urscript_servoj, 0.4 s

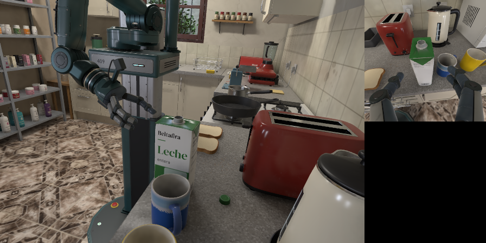R joints -61 74 56 113 76 64 -79, 425 257 192, 6 88 -47, 100 -7 0, 80, tips 0 -47 122, 10 47 123, -10 47 123. Torso joints 907. Camera 865 476 376, -90 -24 -37, -28 96 6
servoj([-1.0568, 1.2890, 0.9834, 1.9790, 1.3215, 1.1163, -1.3729])
rq_move(63)
set_thumb([0.000, -0.047, 0.122])
set_index([0.010, 0.047, 0.123])
set_middle([-0.010, 0.047, 0.123])
set_torso([0.907])

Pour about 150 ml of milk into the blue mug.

servoj([-1.1596, 1.2596, 1.0875, 1.8786, 1.4190, 1.0974, -1.3696])
rq_move(107)
set_thumb([0.000, -0.039, 0.122])
set_index([0.010, 0.039, 0.123])
set_middle([-0.010, 0.039, 0.123])
